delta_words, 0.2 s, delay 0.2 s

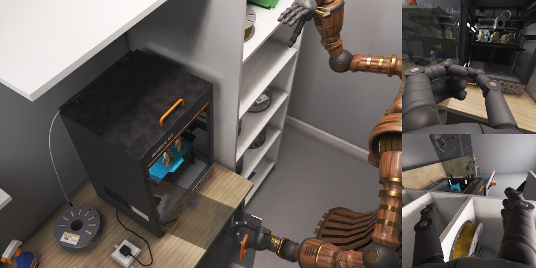R 295 860 1184, -61 41 -68, -29 -91 -30, 126, tips 0 -75 145, 23 74 147, 0 74 147, -23 74 147. L 80 1359 657, -92 -14 36, 37 0 93, 0, tips 0 1 145, 23 -11 108, 0 -11 108, -23 -11 108. Camera 1611, -3 77 64, 100 3 0

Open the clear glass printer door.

R right 0i500500500m500500500r500500500 L left 38 up 2 near 73 cw 2t500500500i500500500m500500500r500500500
